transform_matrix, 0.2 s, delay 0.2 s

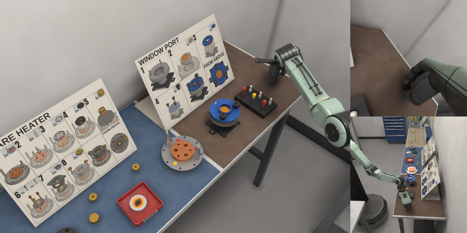R 769 -227 906, 0 0 -100, 63 -78 0, 17, tips 20 38 149, 30 73 150, 8 74 149, -13 49 72. Camera 90 686 1899, 55 -34 -76, -53 -85 0
matrix: 0.780 0.626 0.000 0.769 0.626 -0.780 0.000 -0.227 0.000 0.000 -1.000 0.906; gripper: 0.017; thumb: 0.020 0.038 0.149; index: 0.030 0.073 0.150; middle: 0.008 0.074 0.149; ring: -0.013 0.049 0.072

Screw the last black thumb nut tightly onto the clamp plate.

matrix: 0.780 0.626 -0.001 0.769 0.626 -0.780 0.001 -0.226 0.000 -0.001 -1.000 0.923; gripper: 0.002; thumb: 0.020 0.049 0.145; index: 0.029 0.069 0.149; middle: 0.008 0.068 0.147; ring: -0.013 0.050 0.068
